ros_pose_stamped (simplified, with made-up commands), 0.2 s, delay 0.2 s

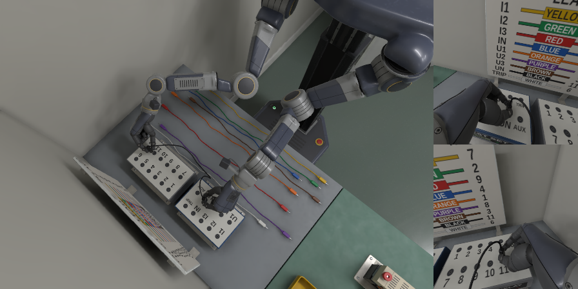R 721 -259 121, 29 62 -73, 90 -43 0, 1, tips 16 35 124, 16 57 126, 6 45 62, -10 43 55, -22 42 51. L 714 21 125, 35 -59 -73, -86 -51 0, 0, tips 15 -37 124, 16 -59 126, 7 -45 63, -10 -43 56, -22 -42 51. Base. Camera 765 182 1082, -22 -26 -94, -68 73 -5
right_pose: {position: {x: 0.7205, y: -0.2587, z: 0.1208}, orientation: {x: -0.786, y: -0.498, z: -0.311, w: 0.196}}
right_gripper: {position: 0.0009}
right_thumb: {thumb_x: 0.0159, thumb_y: 0.0351, thumb_z: 0.1243}
right_index: {index_x: 0.0158, index_y: 0.0572, index_z: 0.1258}
right_middle: {middle_x: 0.0063, middle_y: 0.0448, middle_z: 0.0623}
right_ring: {ring_x: -0.0105, ring_y: 0.0432, ring_z: 0.0554}
right_little: {little_x: -0.0221, little_y: 0.0420, little_z: 0.0507}
left_pose: {position: {x: 0.7140, y: 0.0214, z: 0.1251}, orientation: {x: 0.808, y: -0.461, z: 0.319, w: 0.182}}
left_gripper: {position: 0.0000}
left_thumb: {thumb_x: 0.0153, thumb_y: -0.0372, thumb_z: 0.1245}
left_index: {index_x: 0.0156, index_y: -0.0588, index_z: 0.1262}
left_middle: {middle_x: 0.0066, middle_y: -0.0452, middle_z: 0.0625}
left_ring: {ring_x: -0.0102, ring_y: -0.0426, ring_z: 0.0560}
left_little: {little_x: -0.0220, little_y: -0.0418, little_z: 0.0509}
base: {forward: 0.0000, left: 0.0000, turn_left: 0.000}

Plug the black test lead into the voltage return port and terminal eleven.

right_pose: {position: {x: 0.7178, y: -0.2546, z: 0.1178}, orientation: {x: -0.786, y: -0.498, z: -0.311, w: 0.196}}
right_gripper: {position: 0.0000}
right_thumb: {thumb_x: 0.0169, thumb_y: 0.0452, thumb_z: 0.1212}
right_index: {index_x: 0.0171, index_y: 0.0462, index_z: 0.1218}
right_middle: {middle_x: 0.0063, middle_y: 0.0443, middle_z: 0.0632}
right_ring: {ring_x: -0.0107, ring_y: 0.0435, ring_z: 0.0552}
right_little: {little_x: -0.0215, little_y: 0.0417, little_z: 0.0511}
left_pose: {position: {x: 0.7125, y: 0.0230, z: 0.1201}, orientation: {x: 0.808, y: -0.461, z: 0.319, w: 0.182}}
left_thumb: {thumb_x: 0.0180, thumb_y: -0.0521, thumb_z: 0.1195}
left_index: {index_x: 0.0179, index_y: -0.0434, index_z: 0.1210}
left_middle: {middle_x: 0.0065, middle_y: -0.0453, middle_z: 0.0625}
left_ring: {ring_x: -0.0106, ring_y: -0.0421, ring_z: 0.0557}
left_little: {little_x: -0.0215, little_y: -0.0414, little_z: 0.0510}
base: {forward: 0.0001, left: 0.0000, turn_left: 0.000}
